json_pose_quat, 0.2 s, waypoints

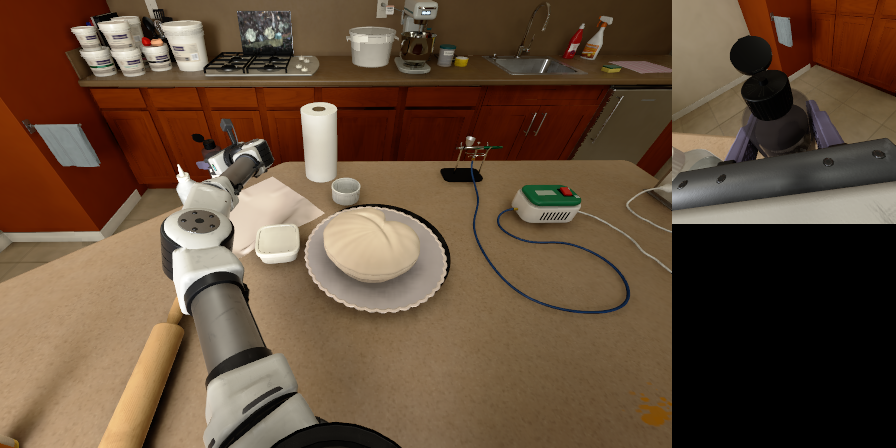R 1014 369 1044, 50 79 -35, 85 -53 2, 53. Base. Head 0 42. Camera 255 0 1476, 74 0 -67, 0 -100 0
{"arm": {"position": [1.014, 0.369, 1.044], "rotation": [0.271, -0.716, -0.402, -0.503], "gripper": 0.053}, "base": [0.000, 0.000, 0.000], "head": [0.000, 0.732]}

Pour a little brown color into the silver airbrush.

{"arm": {"position": [1.008, 0.360, 1.091], "rotation": [0.267, -0.717, -0.404, -0.501], "gripper": 0.050}}
